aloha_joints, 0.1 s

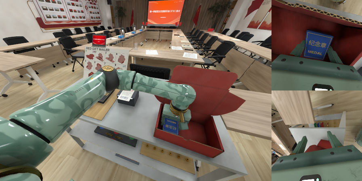R joints 110 74 -77 114 114 -96 -30, 554 -348 193, 46 10 -88, -87 -16 -47, 69. L joints 106 9 -100 85 120 -95 110, 528 -9 19, 0 -1 -100, -10 100 -1, 74. Torso joints 187. Base. Head 26 38. Camera 214 38 451, 70 35 -62, 44 -90 0
[1.842, 0.151, -1.744, 1.478, 2.086, -1.666, 1.927, 0.67, 1.911, 1.285, -1.336, 1.997, 1.982, -1.681, -0.524, 0.63, 0.187, 0.000, 0.000, 0.000, 0.461, 0.665]

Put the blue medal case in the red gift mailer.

[1.840, 0.148, -1.746, 1.476, 2.084, -1.664, 1.928, 0.77, 1.912, 1.285, -1.335, 1.997, 1.982, -1.681, -0.524, 0.63, 0.187, 0.000, 0.000, 0.000, 0.460, 0.665]
